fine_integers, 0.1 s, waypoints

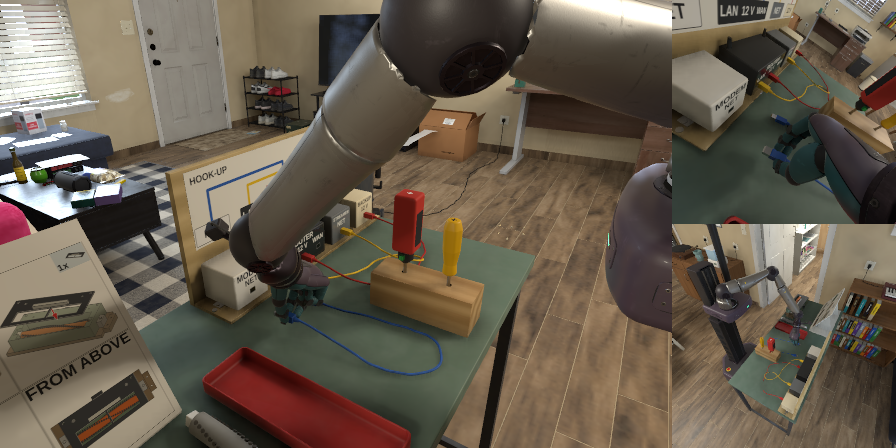R 579 125 806, 17 2 -98, 7 -100 -1, 9, tips 15 33 124, 24 57 125, 6 58 125, -10 41 58, -22 40 52. Base. Camera 160 582 1261, 52 -74 -43, -82 -57 -2
57902,12534,80586,-31166,-1058,-2753,942,1499,3305,12428,2363,5743,12547,641,5750,12508,-994,4082,5751,-2159,4028,5238,0,0,0

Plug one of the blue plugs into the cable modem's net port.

56955,9550,81344,-31263,114,-2741,0,1611,4550,12089,2235,5080,12326,597,5110,12218,-988,4286,5586,-2148,4080,5105,8,1,1
